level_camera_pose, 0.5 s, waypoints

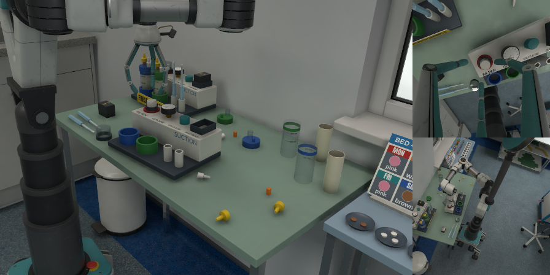R -169 430 1234, 0 100 0, -9 0 -100, 74, tips 0 -43 199, 37 21 200, -37 22 200. Base. Camera 1394, 1 44 90, 100 -3 0
R458607559500600500491500400074t500500500i500500500m500500500 B500500500

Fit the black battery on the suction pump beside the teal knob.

R424615588500600500553500415073t500501500m500499500
